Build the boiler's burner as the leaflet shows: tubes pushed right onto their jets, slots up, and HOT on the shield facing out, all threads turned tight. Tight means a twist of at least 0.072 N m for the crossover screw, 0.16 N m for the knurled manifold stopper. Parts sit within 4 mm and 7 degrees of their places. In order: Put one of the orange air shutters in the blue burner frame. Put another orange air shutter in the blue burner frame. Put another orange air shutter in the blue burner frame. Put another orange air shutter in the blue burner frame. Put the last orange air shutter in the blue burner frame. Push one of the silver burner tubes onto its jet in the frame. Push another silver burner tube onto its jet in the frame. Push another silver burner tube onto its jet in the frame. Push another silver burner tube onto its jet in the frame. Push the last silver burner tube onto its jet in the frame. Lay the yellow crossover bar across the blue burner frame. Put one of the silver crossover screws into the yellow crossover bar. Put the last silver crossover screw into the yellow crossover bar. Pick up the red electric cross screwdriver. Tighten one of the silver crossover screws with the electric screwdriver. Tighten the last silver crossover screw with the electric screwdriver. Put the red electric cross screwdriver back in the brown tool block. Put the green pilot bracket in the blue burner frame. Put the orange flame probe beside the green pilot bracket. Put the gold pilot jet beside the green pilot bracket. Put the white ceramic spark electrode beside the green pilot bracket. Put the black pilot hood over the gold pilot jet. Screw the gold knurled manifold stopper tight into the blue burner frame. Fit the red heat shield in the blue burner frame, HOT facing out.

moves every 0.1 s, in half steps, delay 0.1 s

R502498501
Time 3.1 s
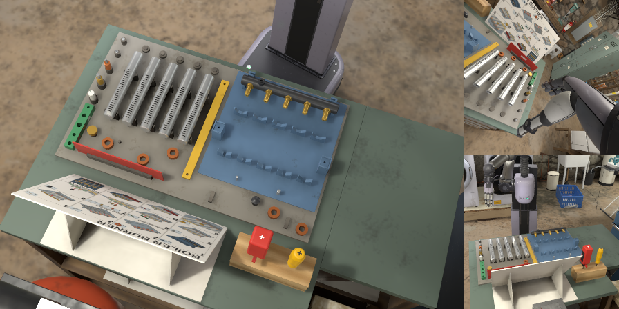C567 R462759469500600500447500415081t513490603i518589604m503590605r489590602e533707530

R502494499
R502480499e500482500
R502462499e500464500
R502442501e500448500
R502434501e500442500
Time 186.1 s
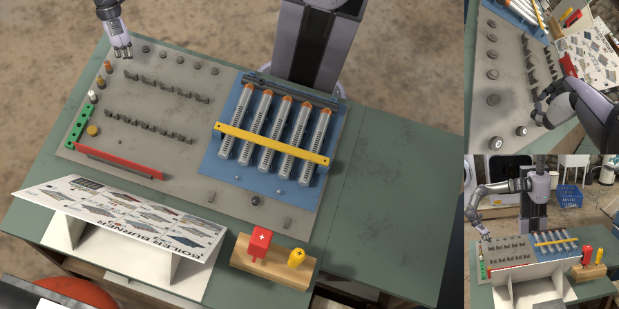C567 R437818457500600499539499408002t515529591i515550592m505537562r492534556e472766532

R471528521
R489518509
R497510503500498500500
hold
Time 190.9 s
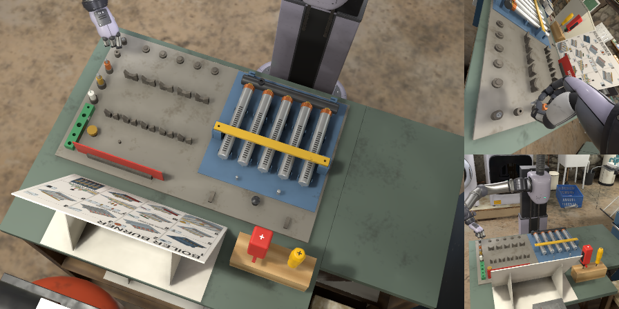C567 R434811458500600499543499410000t515531591i515547592m505538553r492535548e472765532

R574464455
R588478449
R596490443501500498500
R601496440
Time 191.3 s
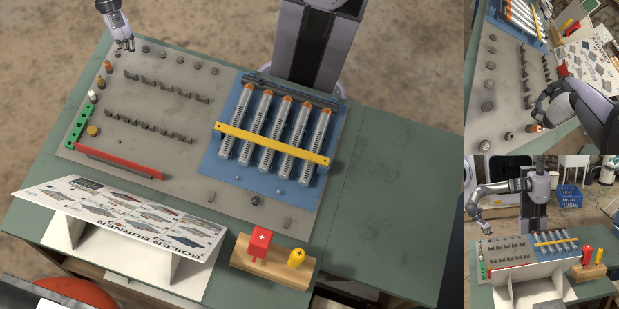C567 R446807451500600500543500410000t515531591i515547592m505538553r492536547e473765533

R603498439
R605498439
R605498439
R603498439
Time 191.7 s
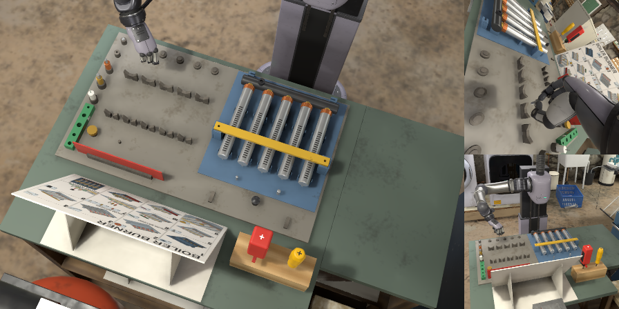C567 R463807441500600500543500410000t515531591i515547592m505538553r492536547e472764531

R603498439
R603500439501500498500
R605500439
R605500439
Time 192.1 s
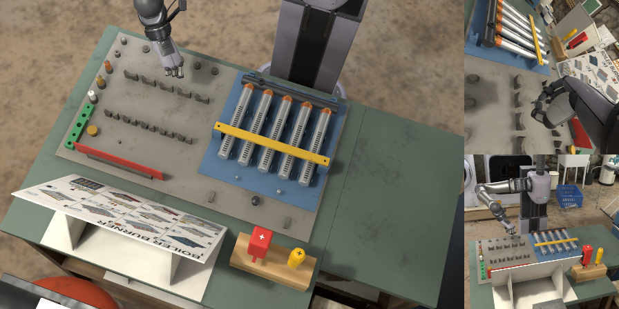C567 R479807431501600501543500410000t515531591i515547592m505538553r492536547e468760525

R603498439
R603498439499500498500
R603498439
R603498439
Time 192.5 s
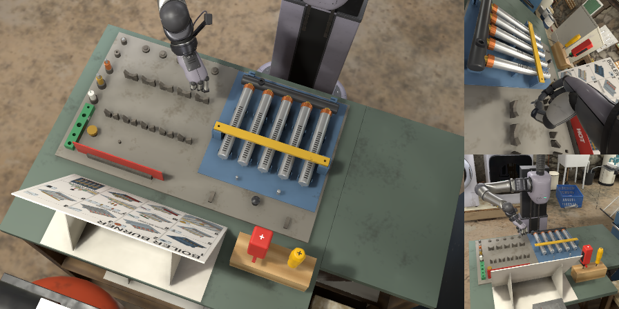C567 R495807421502600501543500410000t515531591i515547592m505538553r492536547e465755512

R605498439
R605500441
R605500441
R605500441
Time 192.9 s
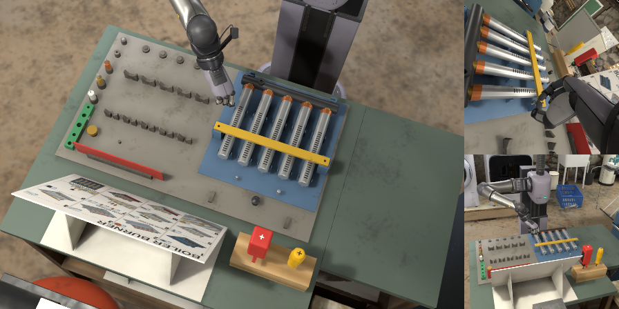C567 R511807411502600501543500410000t515531591i515547592m505538553r492536547e464748495

R603498439
R603498439499500498500
R603498439e538480390
R605500441e546484393
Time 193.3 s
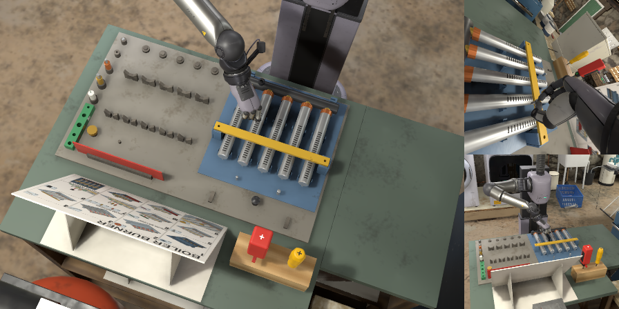C567 R527807401503600500543499410000t515531591i515547592m505538553r492536547e469743477

R605498441e554492393
R605498441e561492397
R605498439e566496403
R605498439501500498500e573498407
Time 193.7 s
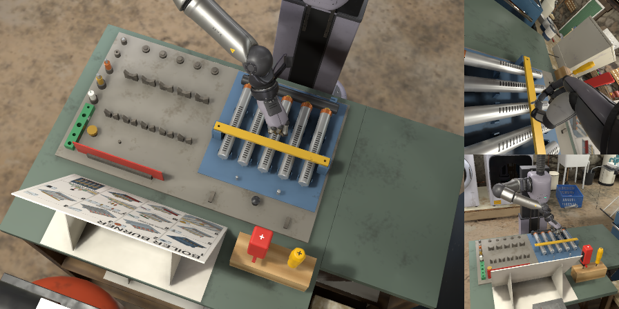C567 R543807392503600501543499410000t515531591i515547592m505538553r492536547e478741460

R603500440e575500416
R602502442e580508419
R595508446
R585510452
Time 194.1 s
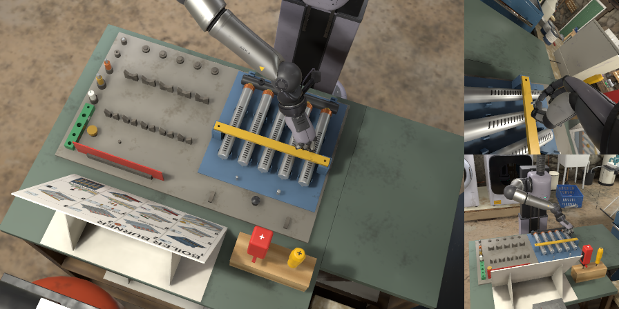C567 R559807382504600501543500410000t515531591i515547592m505538553r492536547e490742446

R565512465
R540506478
hold
hold
